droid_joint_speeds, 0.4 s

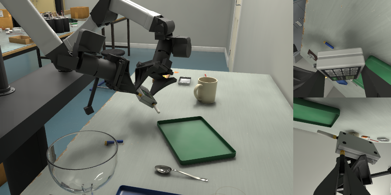R joints 37 15 134 -37 89 -2, 441 -14 141, 73 56 -38, -62 79 -3, 8. L joints 18 54 57 66 47 -26, 464 64 109, -17 -67 -72, 64 48 -60, 65. Camera 620 -790 448, -15 91 -38, 99 17 0

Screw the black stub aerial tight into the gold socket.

[0.01, -0.02, -0.04, 0.20, 0.47, 1.93, 0.94, 0.00, 0.00, 0.00, 0.01, 0.01, 0.00, 0.28]
